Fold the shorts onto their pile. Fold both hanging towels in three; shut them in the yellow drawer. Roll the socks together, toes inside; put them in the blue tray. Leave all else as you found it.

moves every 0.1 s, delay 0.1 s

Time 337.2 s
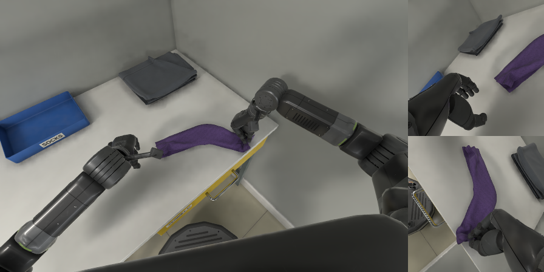C556 R540648345536591480419541543000t514537625i524547625m503549626r487547622l473549609e603594298 L447641323497600508526509404048t515485625i521421625m504422625r487421621l473419609e399616243 E490556

R486503507492499483500
R485505507492499483500
R486507506492500485500
R488507506494500487500
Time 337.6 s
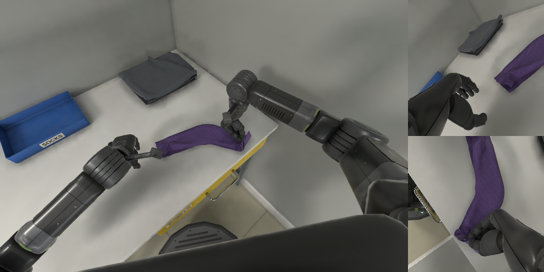C556 R535649348557576469432565535000t514537625i524547625m503549626r487547622l473549609e586595309 L447641323497600508526509404048t515485625i521421625m504422625r487421621l473419609e399616243 E490556

R491505504496500491500
R494503502498500495500
R498501500499500498500
hold
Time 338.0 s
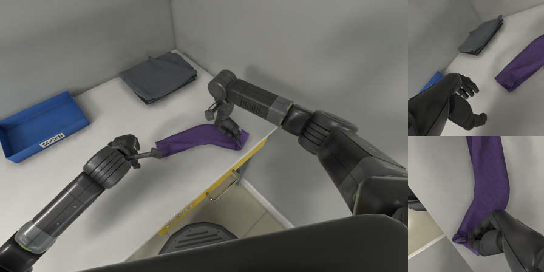C556 R532651350567565464443576530000t514537625i524547625m503549626r487547622l473549609e574595314 L447641323498600508526509404048t515485625i521421625m504422625r487421621l473419609e399616242 E490556

hold
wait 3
R501499499
hold
hold
